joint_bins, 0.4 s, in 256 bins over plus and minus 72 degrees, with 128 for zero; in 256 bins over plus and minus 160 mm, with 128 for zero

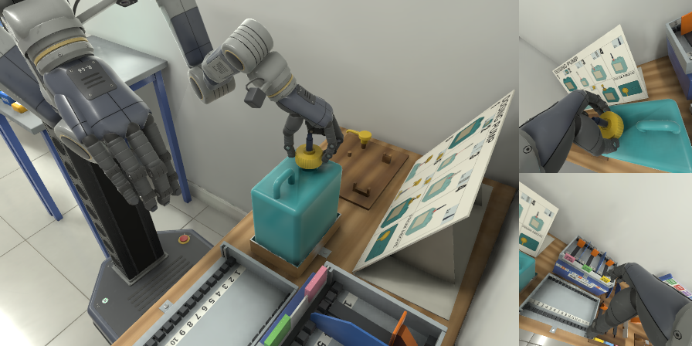R joints -24 52 21 106 -22 -115 -11, 518 -152 397, 0 0 -100, 100 0 0, 96, tips 15 -12 123, 21 106 124, 4 106 125, -13 107 122, -28 104 102. L joints 4 27 -21 97 -18 -97 44, 533 182 223, 0 0 -100, -84 -54 0, 50, tips 16 -11 125, 24 -76 126, 7 -77 125, -10 -41 66, -22 -39 60. Torso joints 693. Base. Camera 878 -307 694, -53 53 -66, 74 67 -5

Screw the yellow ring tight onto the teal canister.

128 128 128 128 128 128 128 255 128 128 128 128 128 128 128 128 128 128 128 128 128 128 128 146 123 126 135 162 145 75 84 129 107 124 127 137 126 127 138 125 128 128 125 129 128 125 128 128 128 128
